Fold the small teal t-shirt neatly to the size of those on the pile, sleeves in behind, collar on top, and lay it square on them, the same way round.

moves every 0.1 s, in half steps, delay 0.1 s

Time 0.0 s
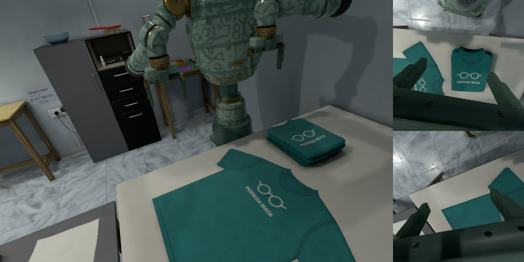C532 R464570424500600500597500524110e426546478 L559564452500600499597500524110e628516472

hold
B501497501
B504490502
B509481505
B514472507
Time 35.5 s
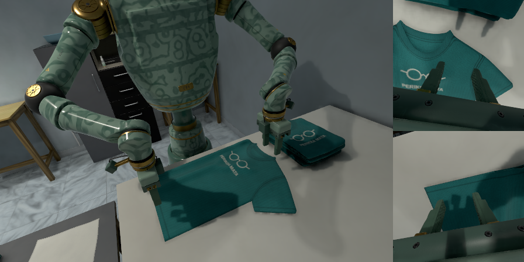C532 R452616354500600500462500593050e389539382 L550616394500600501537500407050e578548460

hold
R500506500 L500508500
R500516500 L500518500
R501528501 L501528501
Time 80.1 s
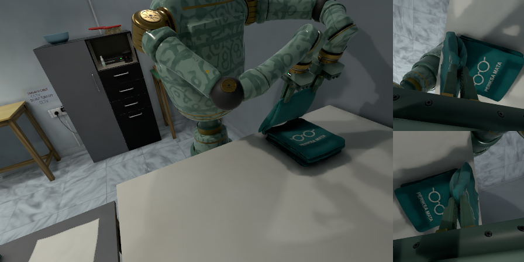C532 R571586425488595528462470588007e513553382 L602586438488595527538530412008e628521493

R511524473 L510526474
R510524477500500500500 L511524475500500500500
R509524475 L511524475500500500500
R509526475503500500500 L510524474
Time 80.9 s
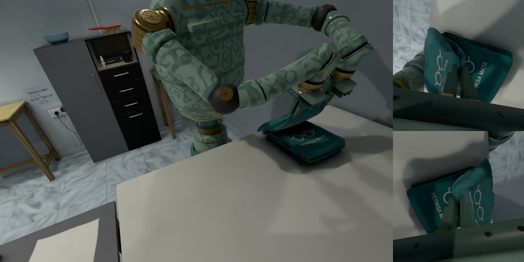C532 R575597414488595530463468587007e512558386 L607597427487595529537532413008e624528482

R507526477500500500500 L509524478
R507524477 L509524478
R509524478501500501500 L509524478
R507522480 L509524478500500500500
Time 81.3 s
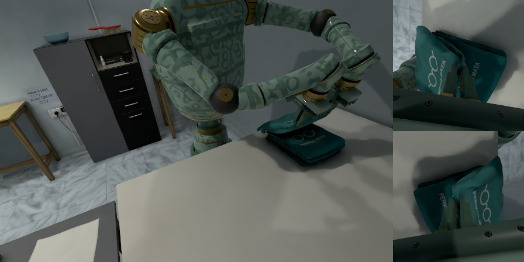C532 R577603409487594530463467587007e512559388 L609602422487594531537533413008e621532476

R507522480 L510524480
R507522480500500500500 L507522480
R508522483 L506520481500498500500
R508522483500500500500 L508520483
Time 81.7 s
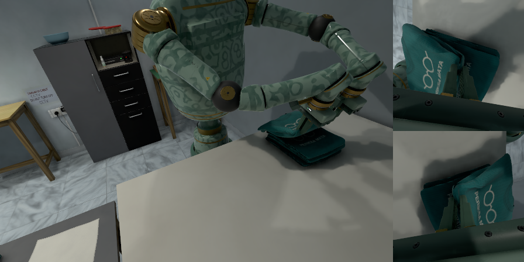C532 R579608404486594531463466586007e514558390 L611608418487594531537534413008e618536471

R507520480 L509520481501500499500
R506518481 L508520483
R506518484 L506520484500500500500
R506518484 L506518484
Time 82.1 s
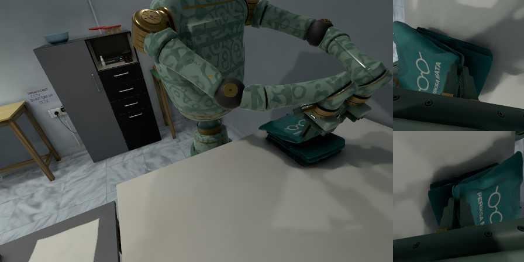C532 R581612400486594531463466586007e516556391 L612612414487594532537534414008e613538466

R506516484500500500500 L506516484
R505516486 L506516484
R505514486 L506514487
R505514488 L505514488
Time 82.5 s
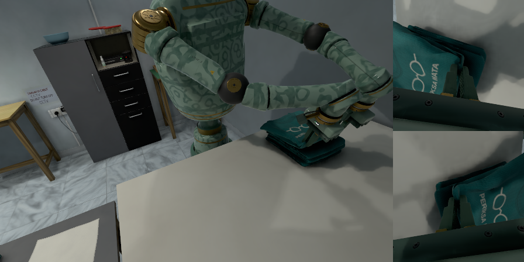C532 R582616397486594532463465586007e519554392 L614616410486594532537534414008e609541461

R505512488 L505514488
R504510490 L504512490
R501506493
hold
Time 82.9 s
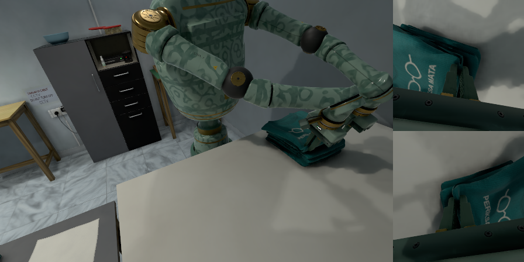C532 R584619395487594532463466586008e522550394 L615619408486594532537534414008e605542457

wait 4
L500500500
hold
hold
R501500496 L503500494500500500510
R505498491500500500512 L505500491500500500512
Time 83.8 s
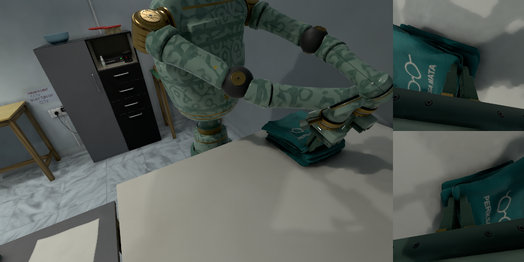C532 R584619394487594532463466586008e522550394 L615619408487594531537534414008e604542457

R506498487497500500500 L505500488499500499500
R505498488496500499511 L505498488497500497510
R505496491494500497500 L505496488494500497500
R505496488494500497500 L504496487494500497500
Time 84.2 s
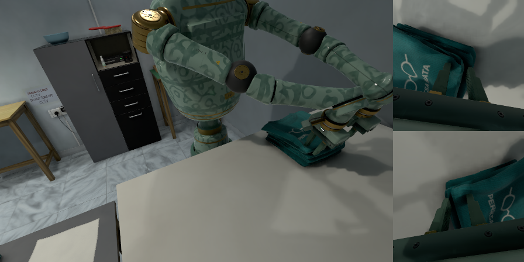C532 R585619392487594530463467587030e525547395 L616619406487594531537533413030e602542454

R506494487494500497500 L506494487494500497500
R508488485493500496506 L506488484493500496506
R506482484490500496500 L506482484490500496500
R505476486488500495506 L505476486488500495506
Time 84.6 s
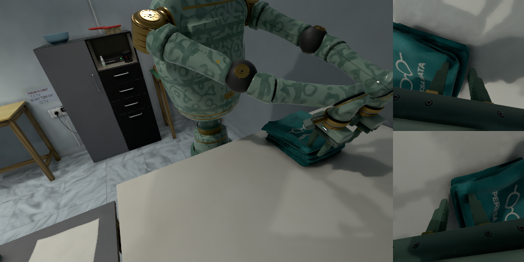C532 R586617389489596526463472588036e525546394 L617617402489596526538528412036e602541453

R504466490487500494500 L505466491487500494500
R501458496487500494504 L503456497487500494504
R492454503490500496500 L503448506490500496500
R482454511494500497504 L504440514493500499505
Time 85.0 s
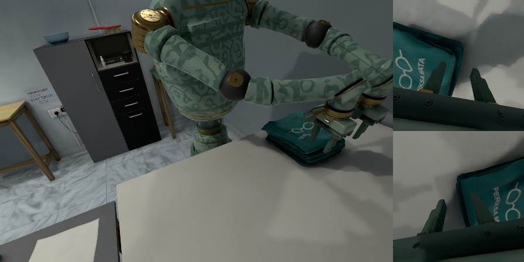C532 R587610387493598517462482591046e520551389 L618610400493598517539518410046e610538460

R471458517496500499500 L504442520496500499500
R464460522496500499504 L506444527496500499504
R460462526496500499500 L506450532496500499500
R456466528496500499505 L507452534496500499504
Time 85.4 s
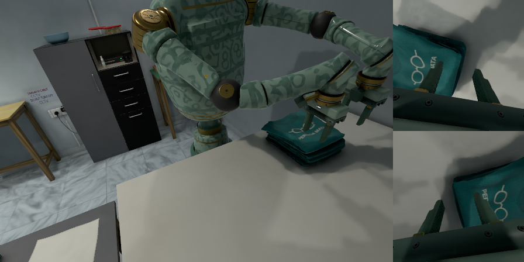C532 R582601390495599512461487591054e512555384 L620598404495599512539513409055e618532469

R453468531 L508458536496500499500e526470543
R451472531497500500504 L508462536496500499504
R451474531496500499500 L508466536496500499500
R449476532496500499504e474482460 L509468538497500497505
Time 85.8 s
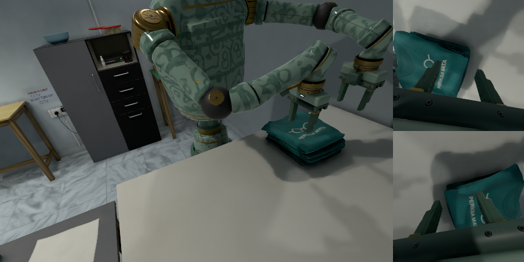C532 R572594397497600508461491592063e505557378 L621589412496600509539509408063e624526479

R451480534497498500500e478478461 L509474538497500497500
R449484532497500500504e480482468 L509478538496500499504
R452486532497500500500e482488478 L508480536496500499500
R453488531497500500505 L508484536496500499504
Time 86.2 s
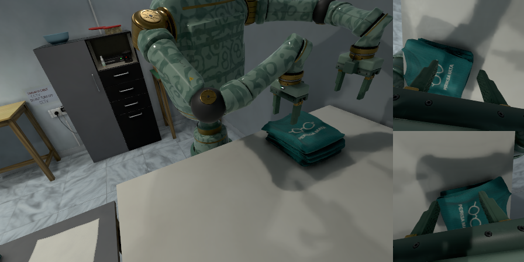C532 R561590404498600505461495592071e499554370 L623583420498600505539505408072e627522490

R456490528496500499500 L507488534496500499500
R462492525496500499504 L507492531496500499504
R467496522497500500500 L507494525
R474498517497500500500 L504496520499500499500
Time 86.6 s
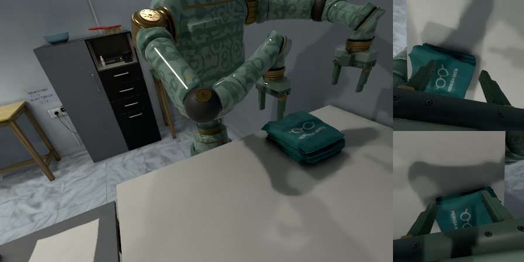C532 R551588410500600501461499592080e496552367 L625580427499600501539501408080e629521499

R486498509 L501498511499500499500
R494498503500500500500
hold
hold
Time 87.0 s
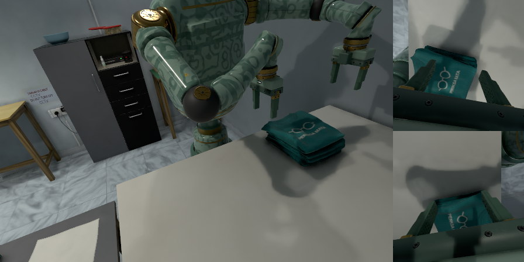C532 R548588412500600500461500592080e496551365 L626580430500600500539500408080e629521502

R499504501500500500492 L499504504500500500492
R497510503500500500483 L500510508500500500484
R497518506e495524512 L498522514
R498526509500500500492e492530517 L494532522500500500492
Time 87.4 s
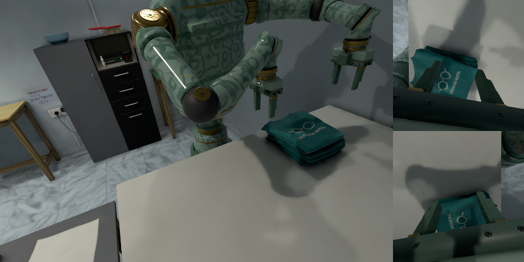C532 R548589412500600500461500592063e495551366 L626581430500600500539500408064e629521503

R499534513e493532520 L490542526
R499540516500500500492e490534523 L487546529499500499491
R499544516e489538527 L486554533
R501546517499500499491e487540532 L483558533500500500492
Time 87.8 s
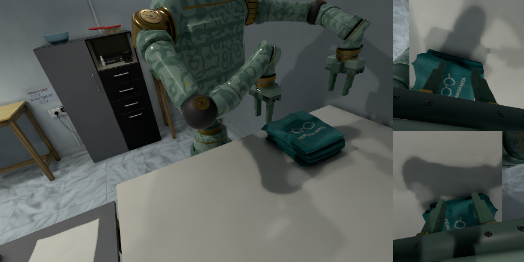C532 R548596414500600500461500592047e493558370 L624590436500600500539500408047e628525508

R502550518e488542535 L482562535
R504552520500500500492e488540537 L482562535500500500491
R504550522e488536537 L482562535
R504548520e489532536 L480560534
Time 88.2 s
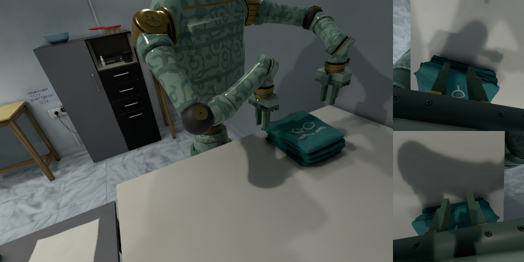C532 R548607418500600500461500592030e491567378 L621604443500600500539500408030e627531513

R505546518 L479556532
R505542518 L482550529
R505534515 L484542523
R505528512 L485536519
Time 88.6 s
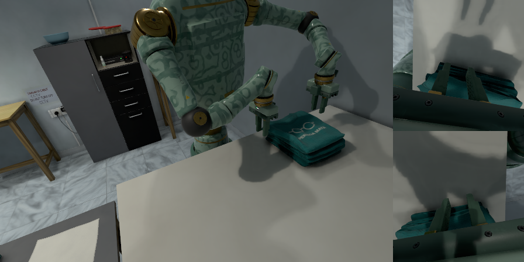C532 R550617422499600500461500592030e489573385 L617616450500600500539500408030e625535517

R505520510 L488526513
R505514507 L490516508
L494506503
hold
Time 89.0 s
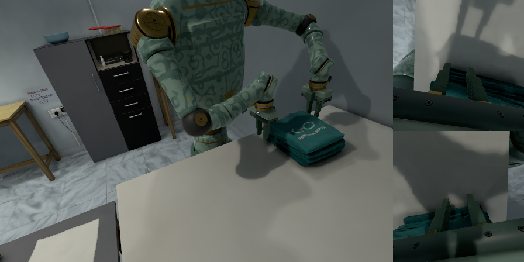C532 R551622424500600500461500592030e489575388 L614622453500600500539500408030e623538519

hold
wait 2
R504498504 L496502499499498501500
R509498505 L491504498
R509500505 L491504498
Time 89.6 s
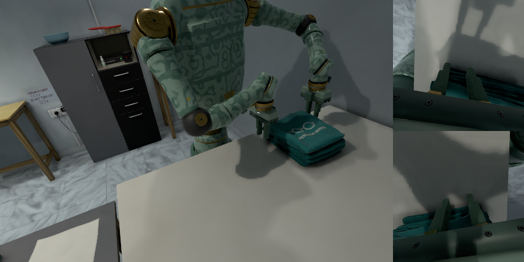C532 R551622425500600500461500592030e490575388 L614623453500600500539500408030e623538519

R509500505 L490504496
R509502505 L490504496
R510504504 L491504498
R507506504 L493504499
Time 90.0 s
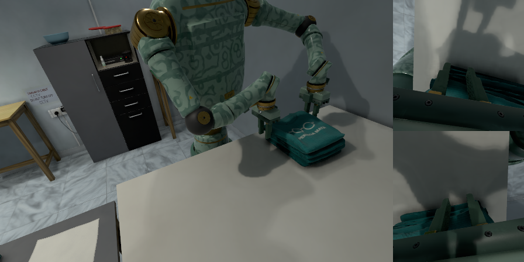C532 R553622426500600500461500592030e492575389 L612624452500600500540500408030e623539518

R507506504 L494502497
R507508504 L494502497
R507508504 L494502497
R506508503 L496504499
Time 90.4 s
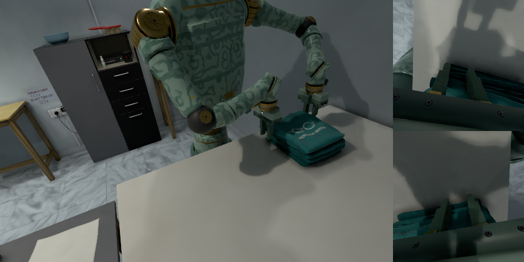C532 R555624426500600500461500592030e493575391 L610625451500600499540500408030e623540517

R506508503 L496504499
R507506504 L496504499
R507506504 L494502497
R507506504 L494502497
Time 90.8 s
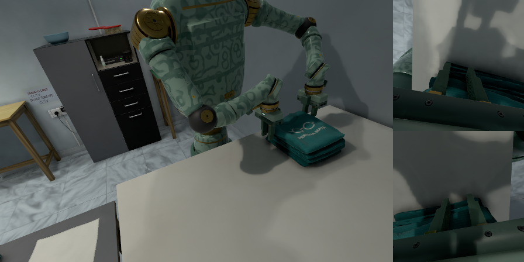C532 R557626427500600500461500592030e494575392 L609626451500600500540500408030e623541516

R507508504 L494502497
R500500500 L500500500
L500500500
hold
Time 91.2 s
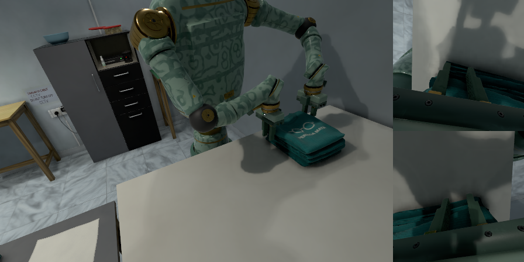C532 R558626427500600500460500592030e495575393 L609626451500600500540500408030e623541516

hold
hold
hold
R493500499 L503500503
R487502496 L507500504501502501500
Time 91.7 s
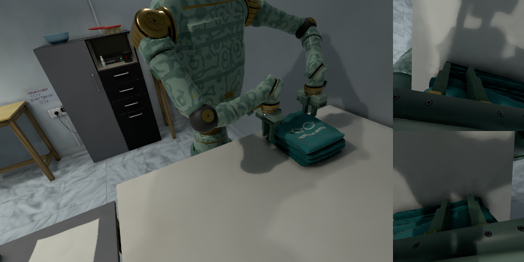C532 R558626427500600500461500592030e494575393 L609626451500600500540500408030e623541516

R481502494 L512500505
R480498493 L516498506
R475494491 L519494509
R473488489500500500515 L520490510501500499515
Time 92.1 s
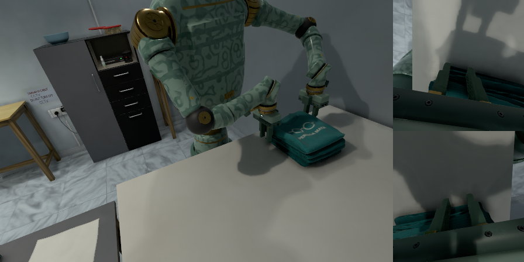C532 R554627426500600500461500592030e491576391 L612626452499600500539501408030e623540517

R473476489 L519480509
R474464490500500500534 L516466506500500500534
R478450491 L513450506
R483438492500500500514 L510438504500500500515
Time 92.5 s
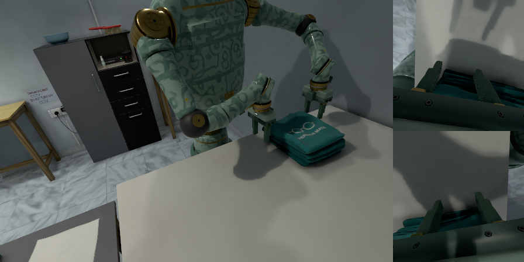C532 R548622424500600500461500592065e487575386 L616622454500600500539501408065e624537520

R487432494 L507432501
R488436495 L504438501
R493460499 L501462501
R497486500 L500486500
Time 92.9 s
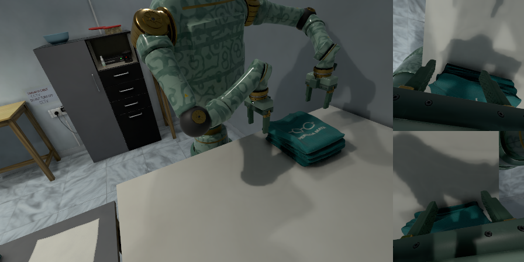C532 R545608422501600500461500592079e489569379 L618608454500600500539500408080e625531523

R500498500
hold
hold
hold
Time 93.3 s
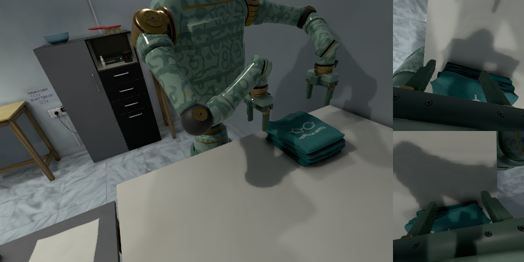C532 R545606422500600500461500592079e490567377 L618606454500600500539501408080e625530523

R503516503501502496480e485520516 L499516499497500503480
R506534503504502493460e469536529 L498532496496500507460
R507546504505500488500e456542533 L497546497495500512500
R512552505505500486491e454540534 L493552496492500515460
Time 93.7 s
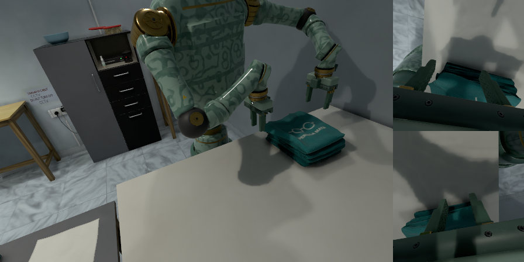C532 R546611423504600502461500592039e487571380 L617611454496600499539500408080e625532523

R515552508506500484500 L487552496492500515500
R517544508505500486500 L486544495494500513500
R519532506502500489500 L484532494495500509467
R519520506501500493500 L484522494497500506500
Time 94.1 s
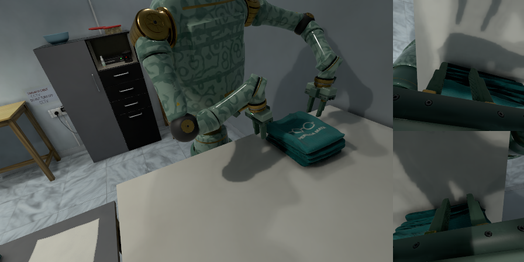C532 R549621424514599506461500592030e479578386 L615622453485599494539500408040e623536522

R510508507 L490510496
R503502503
hold
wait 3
R501498501 L497498500
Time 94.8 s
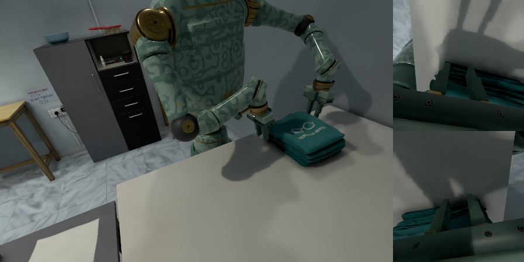C532 R551623425516599506461501592030e479579388 L613624452484598493539500408030e623538521

R507498504501500499500 L493498499
R510498504501498499500 L490498496500498500500
R510496504 L490498496
R509496505 L491496498
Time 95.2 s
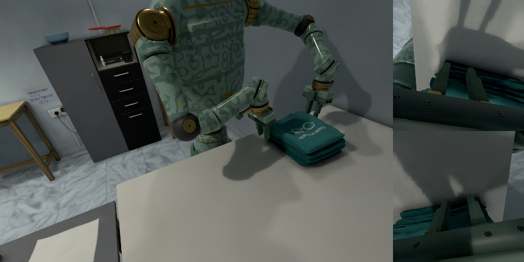C532 R553623425517598507461500592030e480579388 L612623451484598493540500408030e623538521

R509496505 L491496498
R510496504 L493496496
R512496505 L493494496
R510496507 L493494496
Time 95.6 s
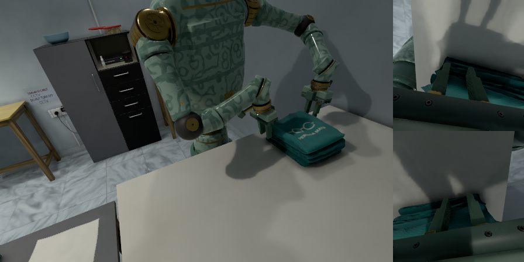C532 R555622426516598507461500592030e483578389 L610623451484598493540500408030e623539521

R509496505 L491496498
R509496502 L491496498
R510496504 L491496498
R512496505 L491496498
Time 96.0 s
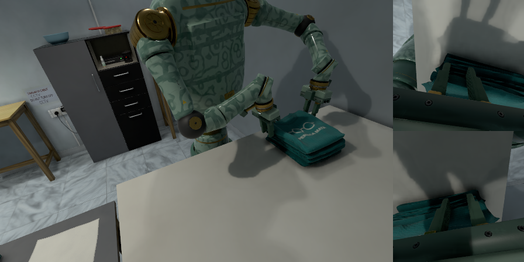C532 R557622427516598507461500592030e485578390 L609622450484598493540500408030e623539520

R509498505 L490496496
R509498505 L491498495
R510498504 L493498496
R510498504 L491498498
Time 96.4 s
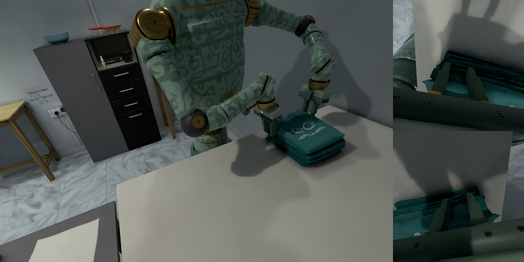C532 R560621428516598507461500592030e487578391 L607621449484598493540500408030e623539520

R509498505 L491498498
R509498505 L491498498
R512498505 L491498498
R510500504 L494500497
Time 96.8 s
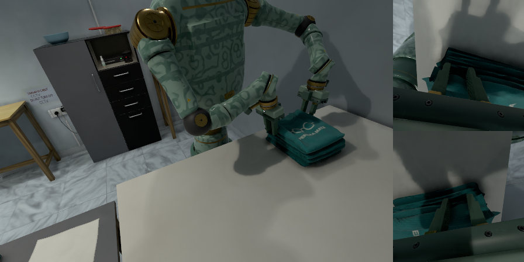C532 R562621429516598507461500592030e489577392 L605621449484598493540500408030e623539519

hold
hold
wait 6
R493498499 L503498503501502499500
R487498496 L507498504
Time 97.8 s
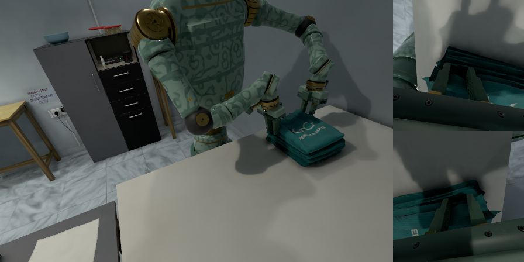C532 R563621429517598507461500592030e491577393 L605621448484598493540500408030e623539519

R481500494 L513498506
R478500491 L517498508
R474500490 L520500507
R470498489499502501500 L522500509
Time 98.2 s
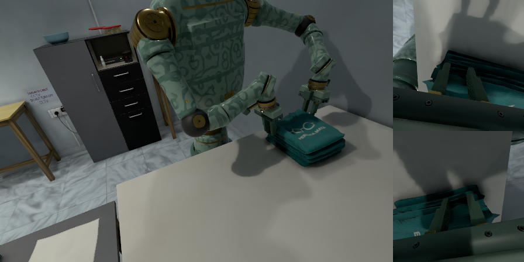C532 R559621428517598507461500592030e487578391 L607621450484599494539501408030e623539520

R467498486 L525496511501500499500
R467492486499500504520 L526490513501500496520
R467482486497500506500 L526480510501500493500
R465470485498500509534 L525468509502500491531
